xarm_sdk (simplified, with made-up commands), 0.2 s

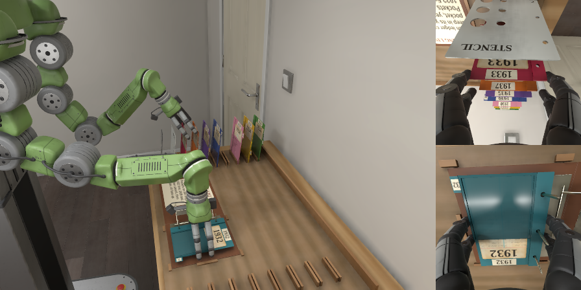R 505 -269 28, 3 1 -100, -4 100 1, 123, tips 18 -71 147, 18 69 147, -18 69 147, -18 -70 146. L 527 202 187, 56 3 -83, -6 100 0, 121, tips 18 68 146, 18 -70 147, -18 -68 147, -18 67 147. Base. Camera 427 -989 719, 16 87 -46, 98 -19 -1
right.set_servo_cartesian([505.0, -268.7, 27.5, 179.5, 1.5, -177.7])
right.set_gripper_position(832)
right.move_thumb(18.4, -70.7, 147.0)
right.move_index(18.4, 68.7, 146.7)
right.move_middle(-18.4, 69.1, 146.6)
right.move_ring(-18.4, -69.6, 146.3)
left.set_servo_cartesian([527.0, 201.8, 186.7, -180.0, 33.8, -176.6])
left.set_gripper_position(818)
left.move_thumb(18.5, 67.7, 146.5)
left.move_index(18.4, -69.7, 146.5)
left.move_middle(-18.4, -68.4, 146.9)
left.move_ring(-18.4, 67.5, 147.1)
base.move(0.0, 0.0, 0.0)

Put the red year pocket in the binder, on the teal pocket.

right.set_servo_cartesian([505.0, -268.7, 27.7, 179.5, 1.5, -177.7])
right.set_gripper_position(850)
right.move_thumb(18.4, -72.7, 148.0)
right.move_index(18.4, 70.0, 147.0)
right.move_middle(-18.4, 70.3, 146.9)
right.move_ring(-18.4, -71.6, 147.3)
left.set_servo_cartesian([526.8, 201.9, 186.8, -180.0, 33.8, -176.6])
left.set_gripper_position(717)
left.move_thumb(18.5, 68.7, 147.5)
left.move_index(18.4, -66.7, 148.5)
left.move_middle(-18.4, -67.4, 147.9)
left.move_ring(-18.4, 66.5, 148.1)
base.move(0.1, 0.0, 0.0)
